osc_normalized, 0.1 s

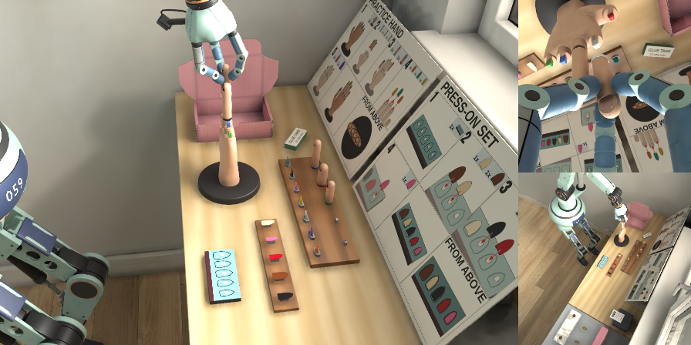R 456 131 251, 21 10 -97, 64 74 21, 12, tips 0 -13 146, 14 7 146, -12 8 145. Camera 586 -786 747, -5 78 -62, 100 8 2

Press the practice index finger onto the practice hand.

[0.000, 0.000, 0.000, 0.000, 0.000, 0.000, 1.00, 0.000, 0.000, 0.000, 0.000, 0.000, 0.000, 0.000, 0.000, 0.000]
